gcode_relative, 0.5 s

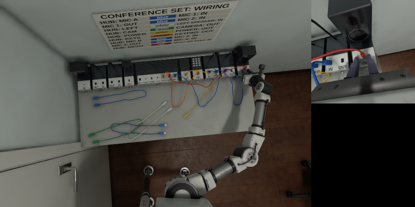R 872 -414 61, 64 9 -77, 14 -99 0, 23. Base. Camera 489 109 1319, 13 1 -99, 4 -100 0

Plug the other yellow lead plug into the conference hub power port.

G91 G1 X-41.0 Y3.8 Z63.2 A5.7 B5.4 C-1.4 S23.4
